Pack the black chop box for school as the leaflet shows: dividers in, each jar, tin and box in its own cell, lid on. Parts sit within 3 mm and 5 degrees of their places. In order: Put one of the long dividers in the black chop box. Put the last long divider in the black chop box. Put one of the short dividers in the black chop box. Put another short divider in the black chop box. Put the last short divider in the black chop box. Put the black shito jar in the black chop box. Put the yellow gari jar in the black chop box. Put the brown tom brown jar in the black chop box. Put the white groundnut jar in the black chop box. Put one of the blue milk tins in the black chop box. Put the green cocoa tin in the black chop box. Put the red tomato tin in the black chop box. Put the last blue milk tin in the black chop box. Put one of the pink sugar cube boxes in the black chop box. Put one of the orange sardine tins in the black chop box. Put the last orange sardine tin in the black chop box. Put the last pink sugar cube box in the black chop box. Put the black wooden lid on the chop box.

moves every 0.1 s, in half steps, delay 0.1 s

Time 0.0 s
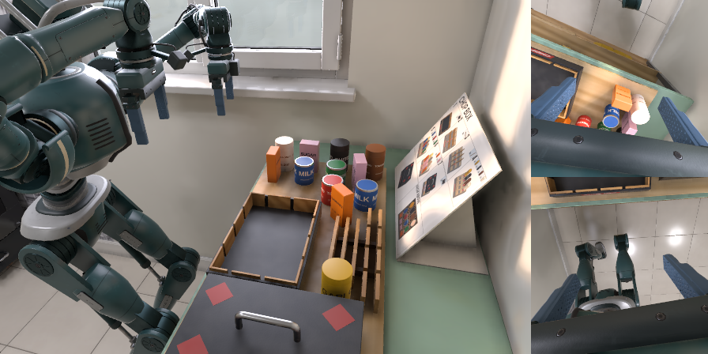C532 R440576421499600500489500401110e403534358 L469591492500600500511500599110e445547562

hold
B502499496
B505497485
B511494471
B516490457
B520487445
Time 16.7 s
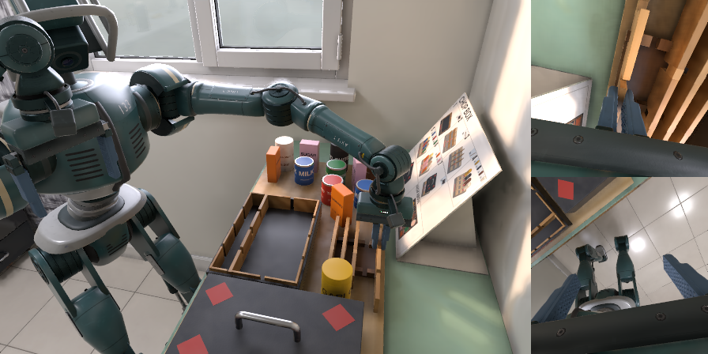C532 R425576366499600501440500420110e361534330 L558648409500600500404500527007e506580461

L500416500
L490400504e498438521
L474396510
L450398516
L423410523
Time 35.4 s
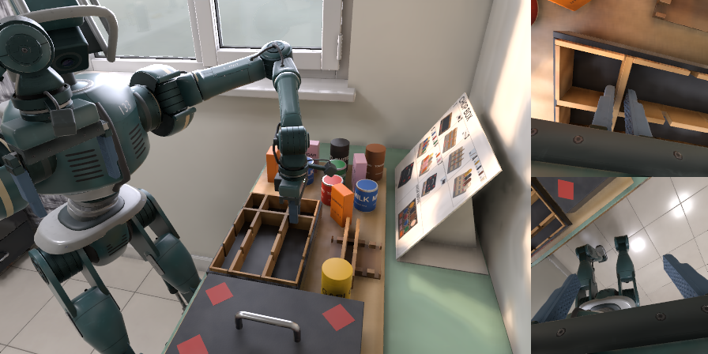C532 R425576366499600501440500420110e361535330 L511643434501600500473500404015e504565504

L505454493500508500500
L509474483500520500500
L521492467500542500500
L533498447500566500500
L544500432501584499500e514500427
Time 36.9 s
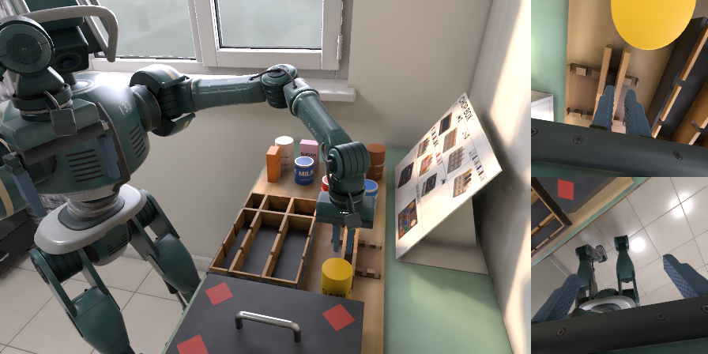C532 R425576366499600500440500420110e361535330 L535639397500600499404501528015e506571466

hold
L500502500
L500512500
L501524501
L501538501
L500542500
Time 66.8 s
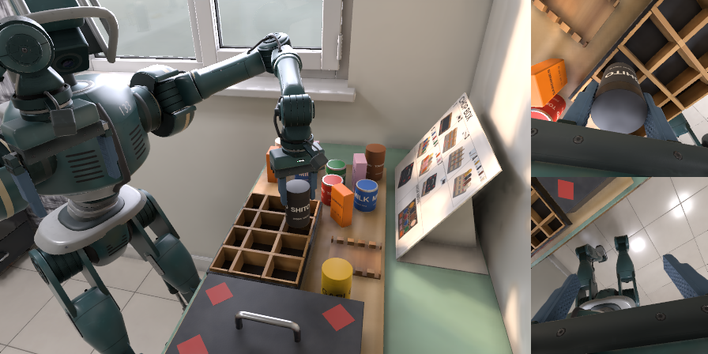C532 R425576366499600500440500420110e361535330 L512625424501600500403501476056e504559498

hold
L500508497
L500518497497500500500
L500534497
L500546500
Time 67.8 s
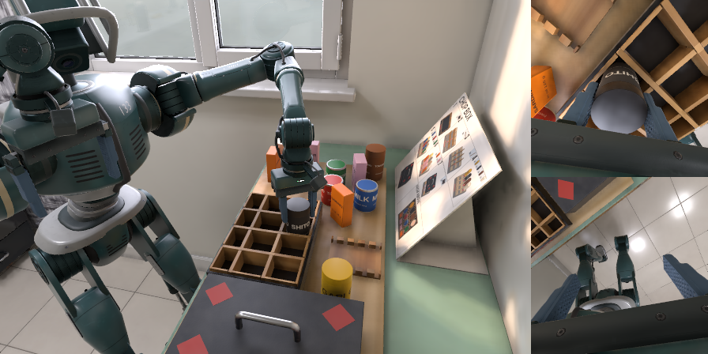C532 R425576366499600500440500420110e361535330 L513637424501600499403500476056e506564497

hold
L500502500
hold
L500498500
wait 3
L500500500500500500510
hold
hold
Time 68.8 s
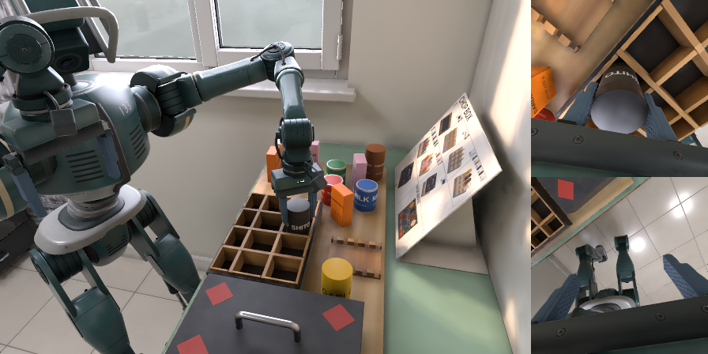C532 R425576366499600501440500420110e361535330 L513637424501600499403500475058e506565497

hold
hold
L500490500
L500476500
L500454500
L500434500
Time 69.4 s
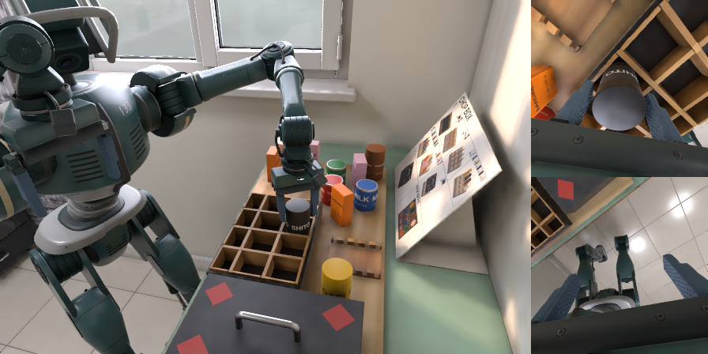C532 R425576366499600500440500420110e361535330 L513635424501600499403500475066e506564497

L500440497
L503462492500500500507
L510482469
L516494444
L526500416
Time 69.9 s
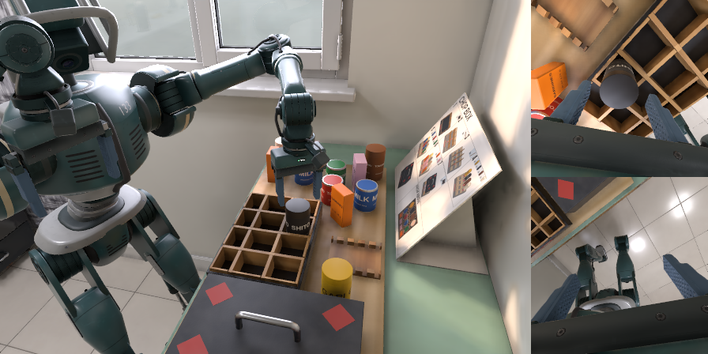C532 R425576366499600500440500420110e361535330 L514623421501600498403500475073e505560495

L534500395e501496387
L537500381
L539500377500500500500
L535502385
L532502396
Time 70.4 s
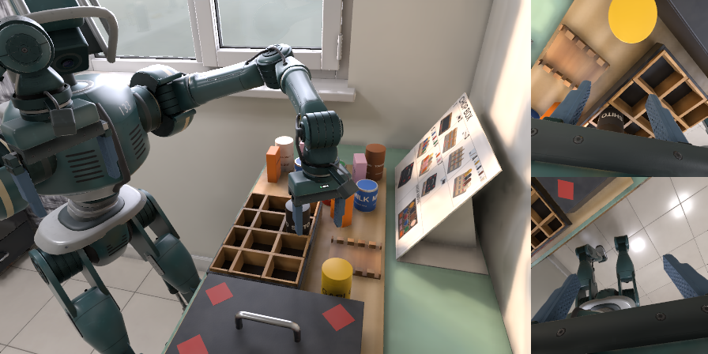C532 R425576366499600500440500420110e361535330 L522623394500600499403500475073e504561466

L523508422
L515516451
L509514478
L506506492
hold
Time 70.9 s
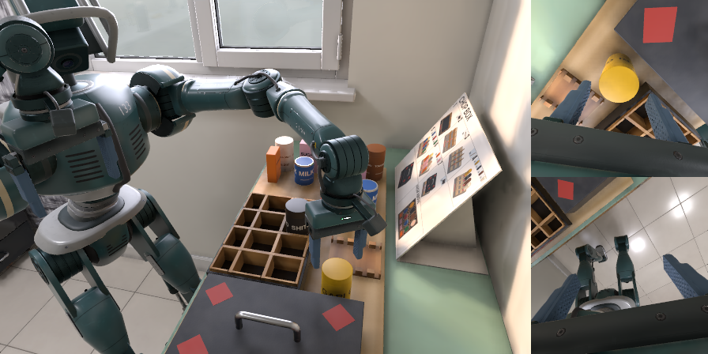C532 R425576366499600500440500420110e361535330 L528625376500600500403500476073e497567444

hold
L500510500
L501522499
L501538499
L499550499
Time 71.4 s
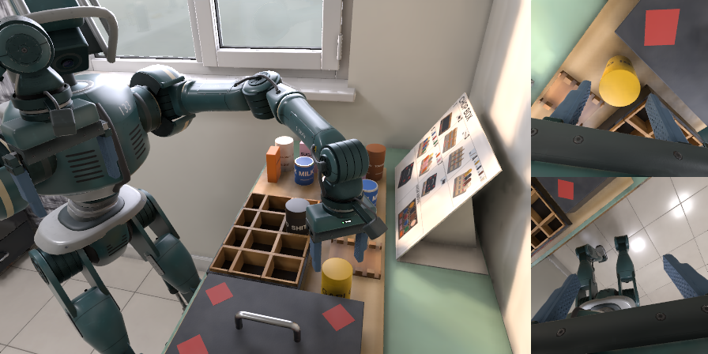C532 R425576366499600500440500420110e361535330 L528629376500600499403500475073e497570444

L500548500
L500540500
L500528500
L500518500501500499473
hold
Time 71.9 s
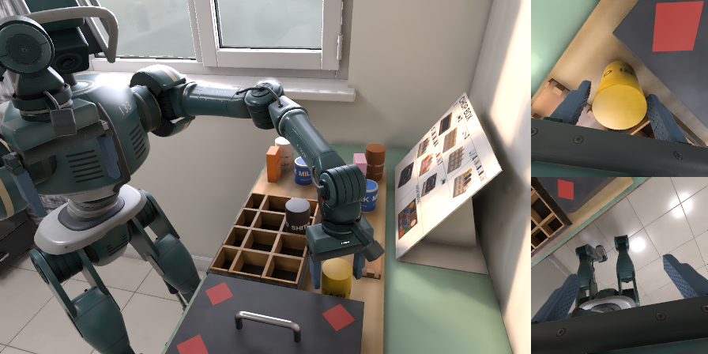C532 R425576366499600501440500420110e361535330 L528639376500600499403500476073e497574444

L500502500
hold
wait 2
L500498500
L498488504
L498470513
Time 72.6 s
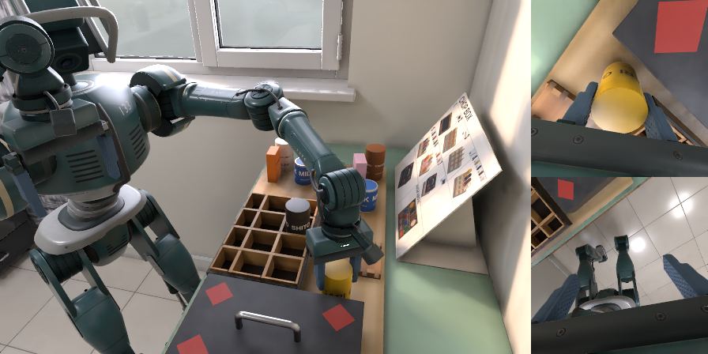C532 R425576366499600501440500420110e361535330 L528640376501600500403501475057e497574443

L496442534
L492420556
L489410576
L487412589e517436601
L485416596
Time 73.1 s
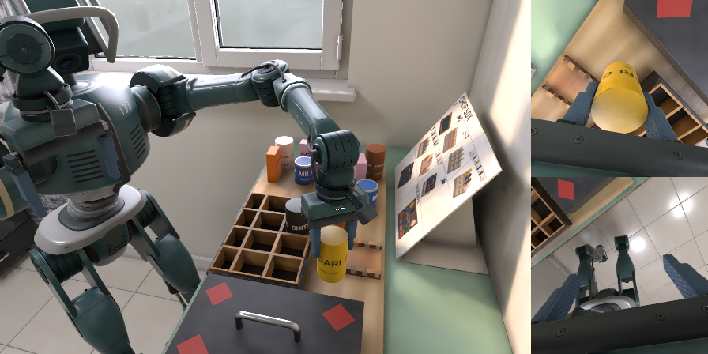C532 R425576366499600501440500420110e361535330 L526624387501600500403501476057e502564458

L483420603
L482434610
L483450617
L481474621
L480490620
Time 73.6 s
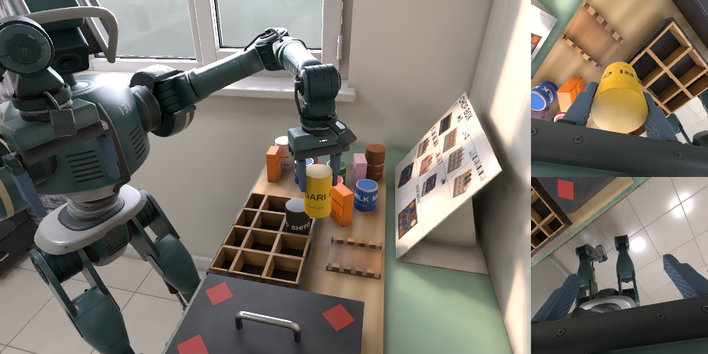C532 R425576366499600501440500420110e361535330 L521605417501600499403501475057e503554493

L482500610
L485508590
L491528560e485520560
L494552535
L497570517
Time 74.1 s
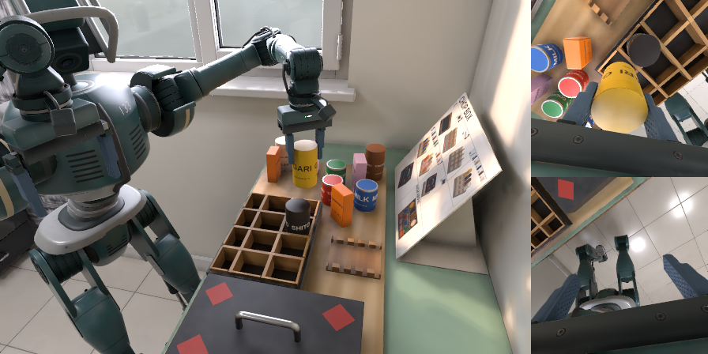C532 R425576366499600501440500420110e361535330 L518607439501600499403501475057e500558512

L500578506
L501564501
L500540500
L499516499
L500504500
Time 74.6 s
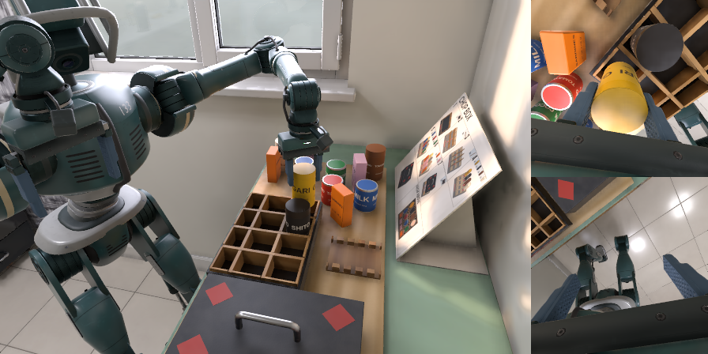C532 R425576366499600501440500420110e361535330 L517624442501600500403501476057e501565514

hold
hold
L500508500
L500520500
L500536500499500499500
L500544500e501506501
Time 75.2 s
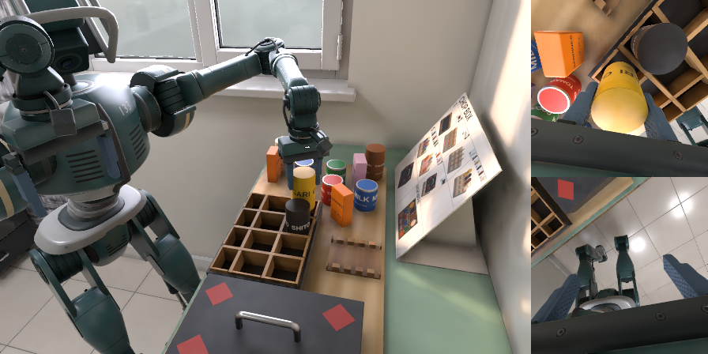C532 R425576366499600500440500420110e361535330 L517627441501600500403501476057e501565514

L499544501
L500536500
L499526499
L500516500
hold
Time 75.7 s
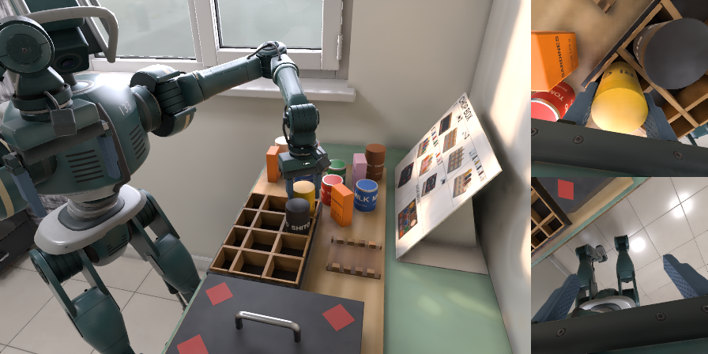C532 R425576366499600500440500420110e361535330 L517637441501600499403501476057e502568514

hold
hold
L500500500
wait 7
L500500500500500500510
hold
hold
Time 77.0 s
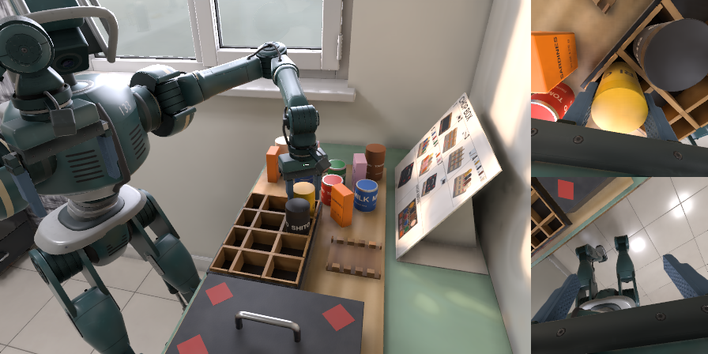C532 R425576366499600501440500420110e361535330 L517637441501600499403501476060e502568514

hold
L500498500
L500488500
L500472500
L500446500
L501426501500500500506
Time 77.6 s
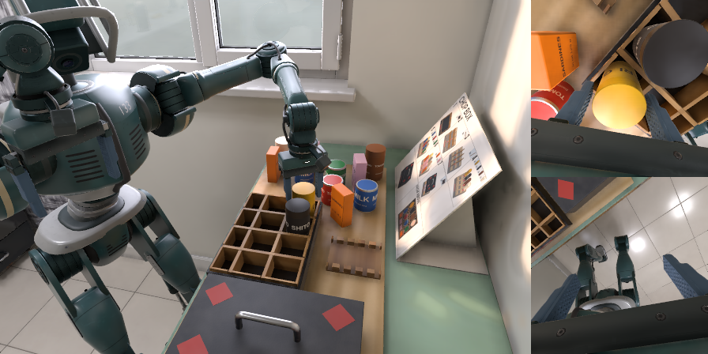C532 R425576366499600500440500420110e361535330 L517635441501600499403501476067e501567514

L508426509
L519440518
L538466533501502501500
L558486550501506501500
L577498568500508500500e486512532
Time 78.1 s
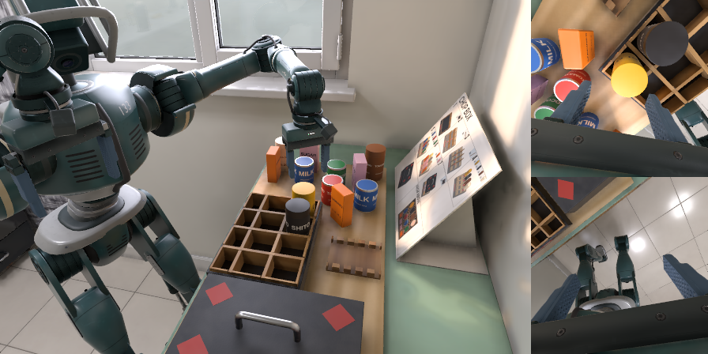C532 R425576366499600501440500420110e361535330 L522619445501600499403501476073e499564517

L586500578500508500500e486510529
L592500581500506500500
L593500583500508500500
L592500581501508499500
L592500584501508499500
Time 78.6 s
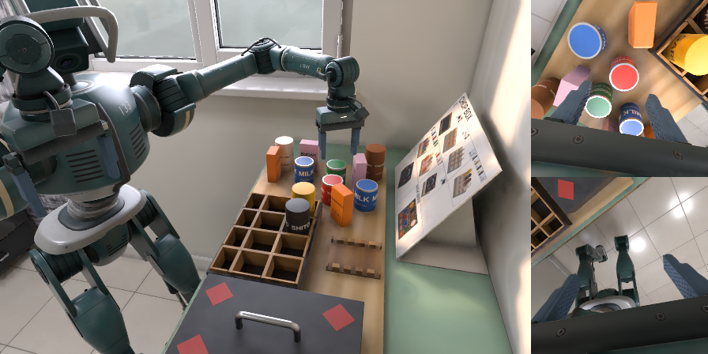C532 R425576366499600501440500420110e361535330 L546618468500600498401500484073e497568524

L592500581501508499500
L590504577501508499500e512492472
L582518571501506499500
L570530561501506499500
L551536543
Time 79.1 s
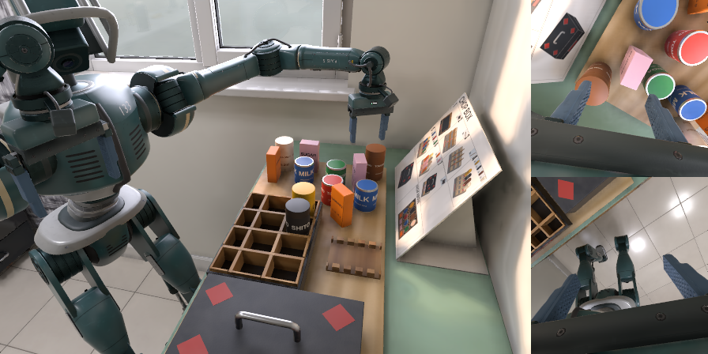C532 R425576366499600501440500420110e361535330 L567620487500600499401500490073e499568518

L533530524
L514518509501502499500
L504506502
hold
hold
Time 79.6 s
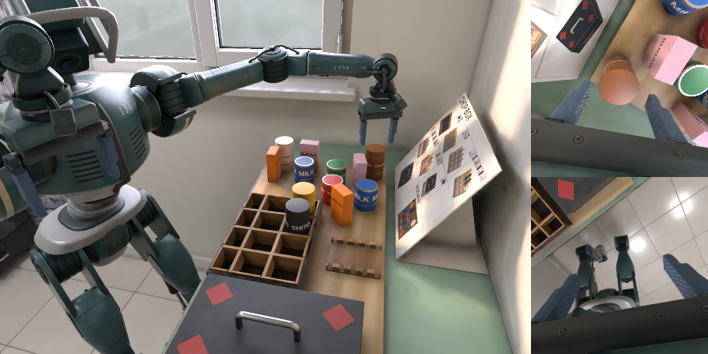C532 R425576366499600500440500420110e361535330 L575626493500600500400500492073e502570513

hold
L500502500
L500510500
L500520500
L500536500
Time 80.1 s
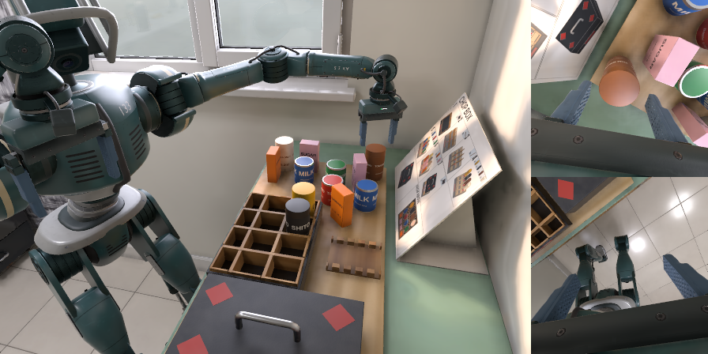C532 R425576366499600500440500420110e361535330 L575627493500600500400500492073e503571513

L500550500
L500550500
L500540500
L500526500
L500516500499500499473
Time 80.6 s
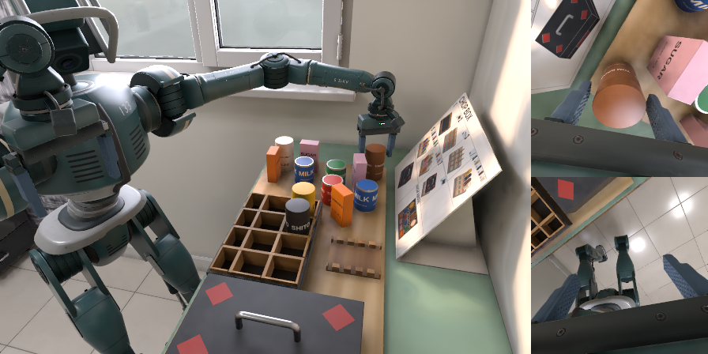C532 R425576366499600500440500420110e361535330 L575639493500600500400500492073e503575513

L500508500
hold
hold
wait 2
L500498500
L500486500
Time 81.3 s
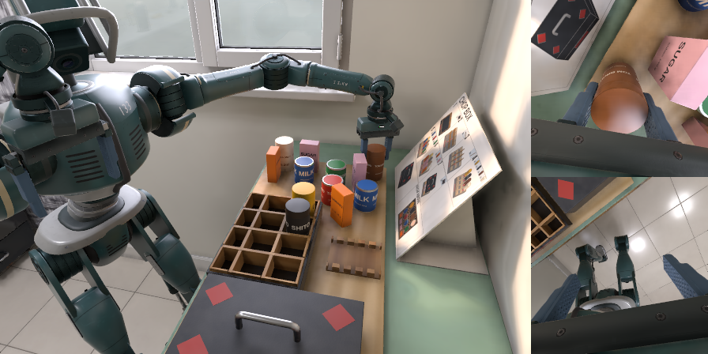C532 R425576366499600500440500420110e361535330 L575640493500600499400500492056e503576513

L500468500
L501438499
L500414500
L500398500
L497394497
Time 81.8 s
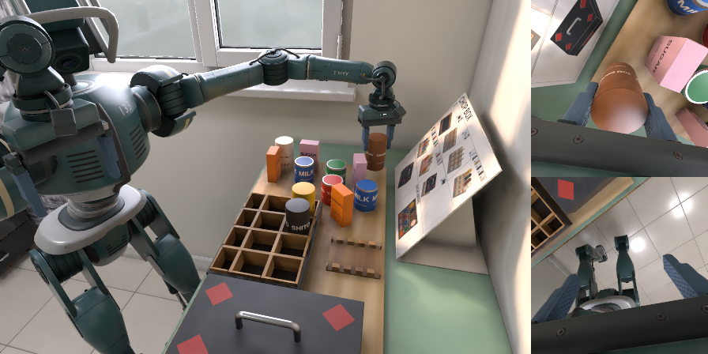C532 R425576366499600500440500420110e361535330 L575628493501600499400501492056e502572513

L489404485
L478420471e493462498
L459448450
L442472428
L430490412
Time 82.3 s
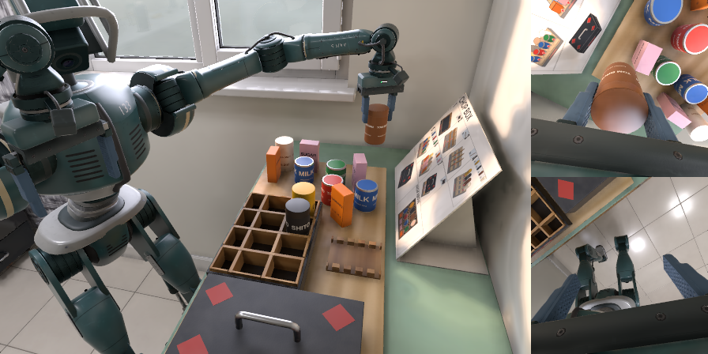C532 R425576366499600500440500420110e361535330 L570606487501600500400501492056e501563513

L426498402
L423502399
L422500398e502486487
L420500399e505484479
L422500398e508480468
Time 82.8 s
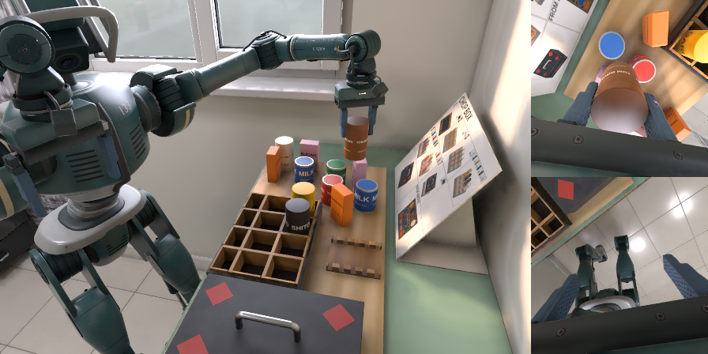C532 R425576366499600501440500420110e361535330 L549605460501600500400501492056e499560514

L420500396
L422500398
L420500399
L420500399
L420500399e507474428
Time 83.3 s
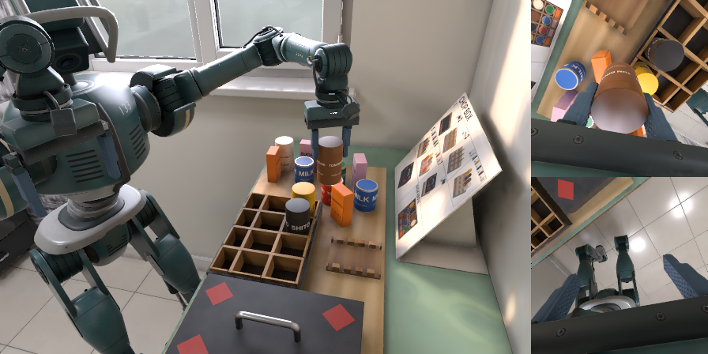C532 R425576366499600500440500420110e361535330 L530605435501600500400501492056e502556504

L423500402e503472424
L430502412e500478426
L441506424
L460526448
L476548468
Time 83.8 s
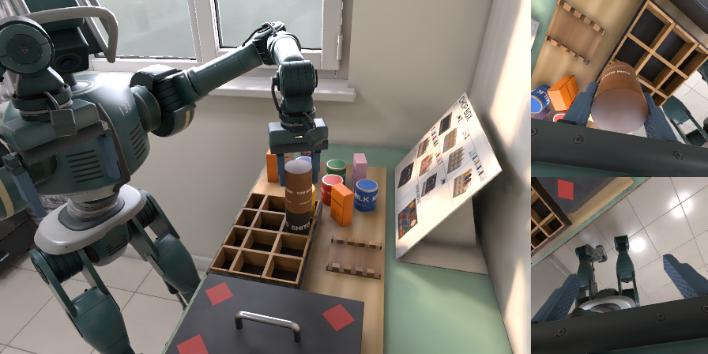C532 R425576366499600500440500420110e361535330 L510606410501600500400501492056e503551483

L489570488
L496580498
L501566501
L500542500
L500518500
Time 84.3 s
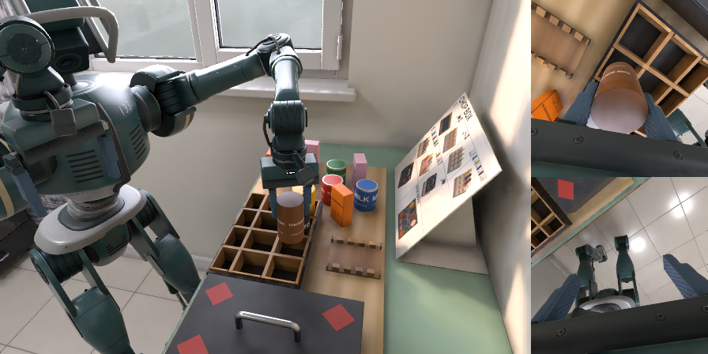C532 R425576366499600500440500420110e361535330 L508622407501600499400501492056e505557481

hold
hold
L500508500499500501500
L500520500
L501536501e503508497
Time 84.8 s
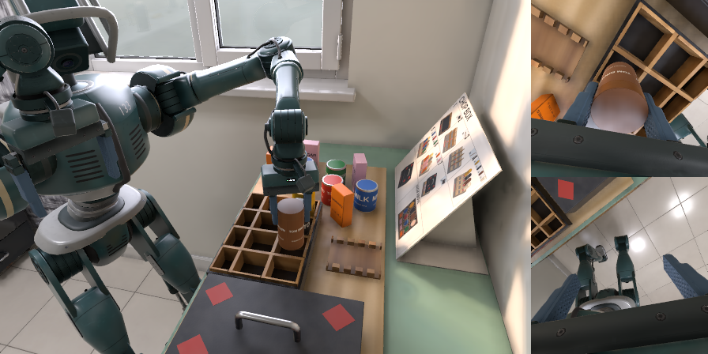C532 R425576366499600500440500420110e361535330 L508626407500600499400500492056e505558481

L500546500499500499500
L500544500
L500538500
L500526500
L500514500
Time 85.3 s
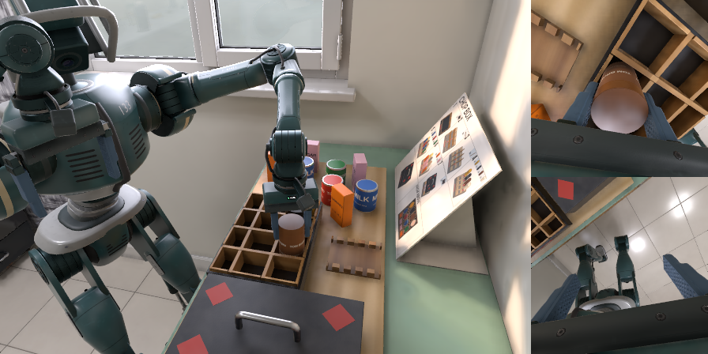C532 R425576366499600500440500420110e361535330 L508637407501600498400501492056e507562480

L500506500
L500502500
hold
hold
L500502500500500500510
hold
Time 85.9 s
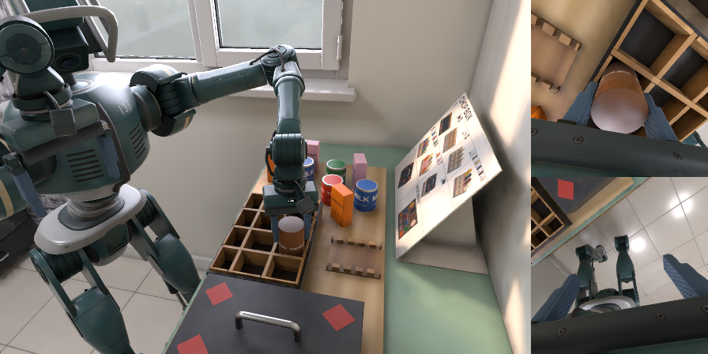C532 R425576366499600500440500420110e361535330 L508638407501600498400501492057e507563480

L500502500
hold
L500492500
L500478500
L500454500
L500428500
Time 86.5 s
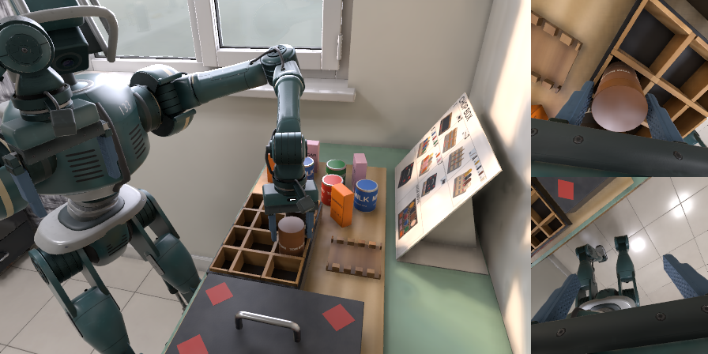C532 R425576366499600501440500420110e361535330 L508636407501600498400501492066e507562480

L500418503500500500507
L498430507500502500500
L501454524500508500500
L501478548501514501500e495492548
L501494578501522501500e494502576
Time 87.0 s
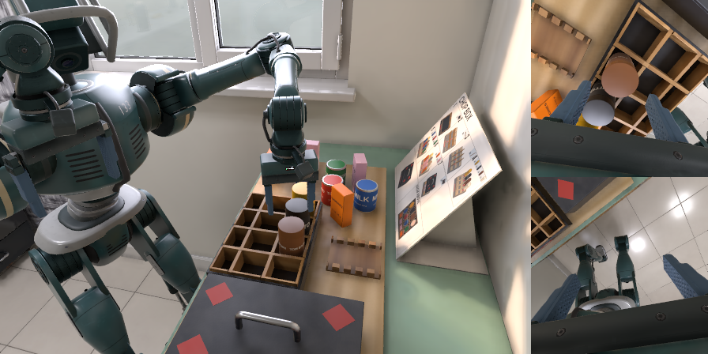C532 R425576366499600501440500420110e361535330 L508619409501600498400501495073e505556484

L500500606500530500500e489514606
L502500623501534499500e481524621
L501500627503536500500e471534625
L499502629501536501500e460544622
L501502630501538501500
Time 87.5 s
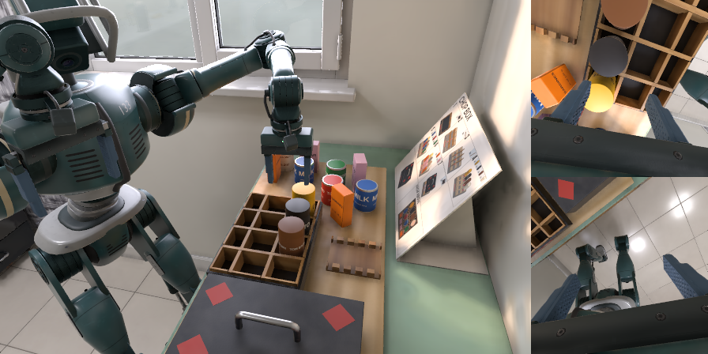C532 R425576366499600501440500420110e361535330 L508618437501600498402501522073e501560512

L501500630503538500500
L499500632503536500500
L501500630503536500500
L504502630503536500500
L504502630503536500500
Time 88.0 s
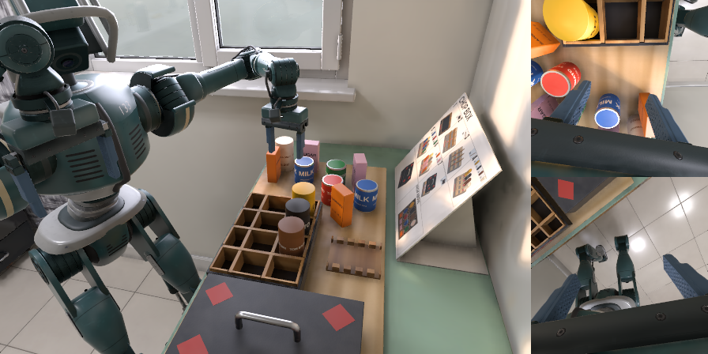C532 R425576366499600501440500420110e361535330 L507618471500600498415501553073e483578541

L502502632503538500500
L501508625503536500500e412550543
L501522613503532500500e411524539
L501532592503526500500e421502532
L502536564503516500500e444488522
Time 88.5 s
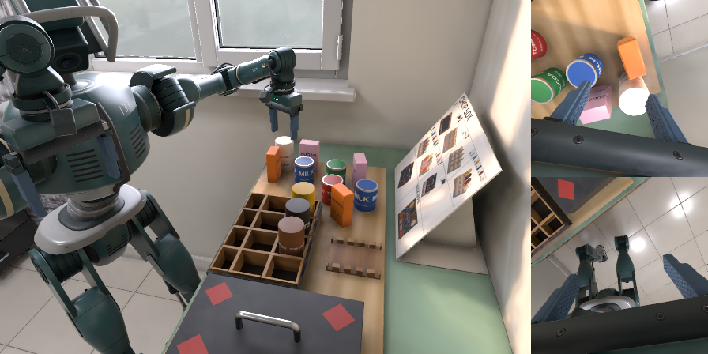C532 R425576366499600501440500420110e361535330 L508621504500600499437501578073e460593555

L503526535501508499500e466488513
L502512514
hold
L500500500501500501500
hold
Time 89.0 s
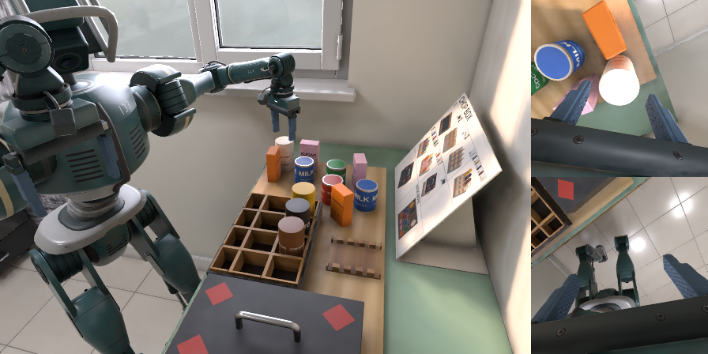C532 R425576366499600500440500420110e361535330 L508626513501600499443501582073e452591558

hold
L500510500
L500522497501500501500e497490503
L500536497e491484505
L500546500
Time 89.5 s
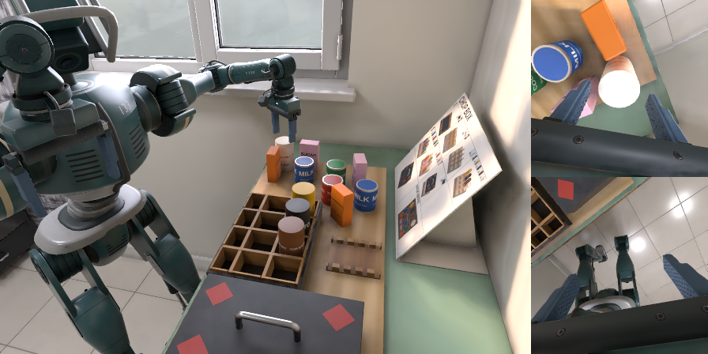C532 R425576366499600500440500420110e361535330 L508629513499600500444499583073e451590558

L499548501
L500540500
L501526499
L500516500500500500473
hold
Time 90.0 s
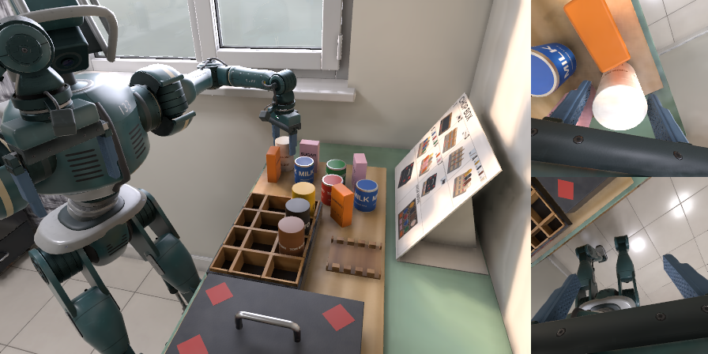C532 R425576366499600500440500420110e361535330 L508639513499600500444499583073e450589559

L500502500
hold
L500498500
L500484500
L500466500
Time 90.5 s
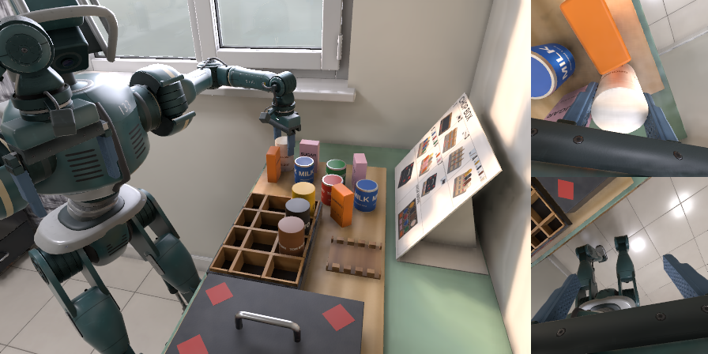C532 R425576366499600500440500420110e361535330 L508640513499600500444499583056e450589559

L501436499
L500408500e513484499
L500394500499500501500e516468499
L499396499e520460498
Re500502500 L500414494e520462495
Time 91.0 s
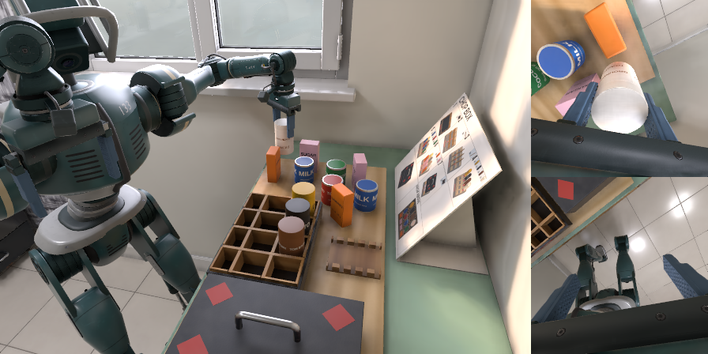C532 R425576366499600500440500420110e361535330 L508621513499600500444500583056e452585558

L498440489e519474494
Re500500500 L498468466e524474491
L498488439e536472486
L495498406e556474475
L495500382e584494461
